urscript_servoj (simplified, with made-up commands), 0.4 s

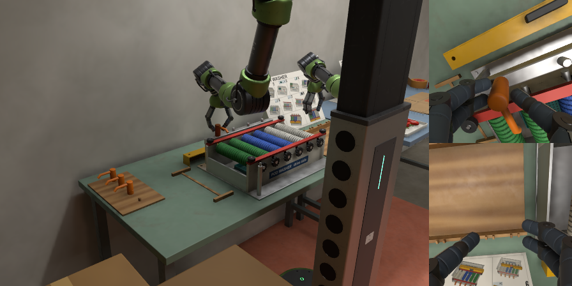R joints 21 -12 115 -37 -86 -114, 363 -399 164, 0 0 -100, 0 100 0, 53, tips 0 -35 145, 12 35 147, -12 35 147. L joints -14 12 86 35 -107 83, 498 67 154, 2 9 -100, -49 -87 -9, 25, tips 0 21 145, 12 -20 146, -12 -21 147. Torso joints 772. Base. Camera -658 1058 719, 71 -59 -39, -64 -76 0
right: servoj([0.3640, -0.2129, 2.0000, -0.6446, -1.5052, -1.9884])
right: rq_move(148)
right: set_thumb([0.000, -0.035, 0.145])
right: set_index([0.012, 0.035, 0.147])
right: set_middle([-0.012, 0.035, 0.147])
left: servoj([-0.2462, 0.2152, 1.5094, 0.6088, -1.8733, 1.4547])
left: rq_move(205)
left: set_thumb([0.000, 0.021, 0.145])
left: set_index([0.012, -0.020, 0.146])
left: set_middle([-0.012, -0.021, 0.147])
set_torso([0.772])
set_base([0.000, 0.000, 0.0000])

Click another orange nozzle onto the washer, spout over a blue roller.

right: rq_move(147)
left: servoj([-0.2435, 0.1955, 1.6140, 0.6190, -1.9160, 1.4776])
left: rq_move(191)
left: set_thumb([0.000, 0.024, 0.145])
left: set_index([0.012, -0.023, 0.146])
left: set_middle([-0.012, -0.024, 0.147])
set_base([0.000, 0.000, -0.0001])
